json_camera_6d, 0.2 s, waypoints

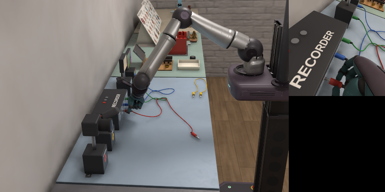R -80 84 1772, -32 90 29, 12 -26 96, 6, tips 17 32 106, 18 59 108, 7 45 62, -10 43 56, -22 42 51. Base. Camera 864, -4 -90 -42
{"arm": {"position": [-0.080, 0.084, 1.772], "rotation": [-0.938, -0.346, 0.023, 0.120, -0.263, 0.957], "gripper": 0.006, "thumb": [0.017, 0.032, 0.106], "index": [0.018, 0.059, 0.108], "middle": [0.007, 0.045, 0.062], "ring": [-0.010, 0.043, 0.056], "little": [-0.022, 0.042, 0.051]}, "base": [0.000, 0.000, 0.000]}

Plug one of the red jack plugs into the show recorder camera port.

{"arm": {"position": [-0.069, 0.085, 1.770], "rotation": [-0.939, -0.344, 0.024, 0.120, -0.262, 0.958], "gripper": 0.006, "thumb": [0.017, 0.031, 0.106], "index": [0.018, 0.059, 0.108], "middle": [0.007, 0.045, 0.062], "ring": [-0.010, 0.043, 0.056], "little": [-0.022, 0.042, 0.051]}, "base": [0.000, 0.000, 0.000]}
